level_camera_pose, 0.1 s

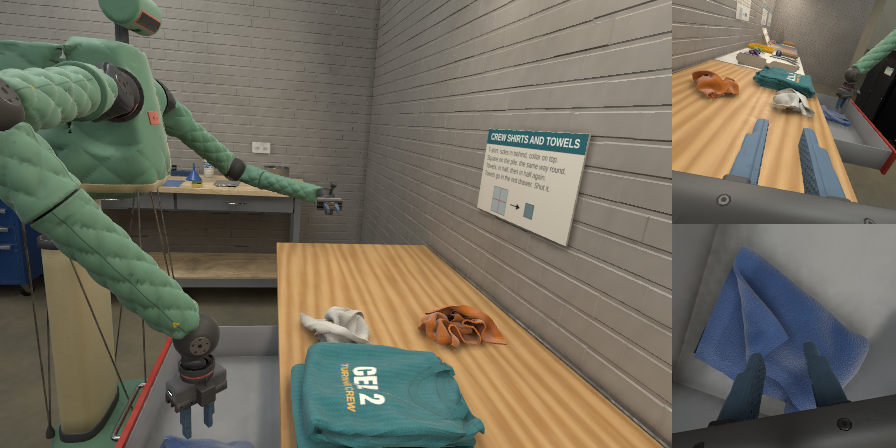R -247 629 712, -1 100 0, 67 0 74, 37. L 11 357 1645, 17 7 -98, -98 0 -17, 30. Base. Camera 1387, 2 24 97, 100 -7 0
R438657428499600500567500574037 L503589661517507402402500483030 B500500500

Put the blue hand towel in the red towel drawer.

R438662428500600500570500571035
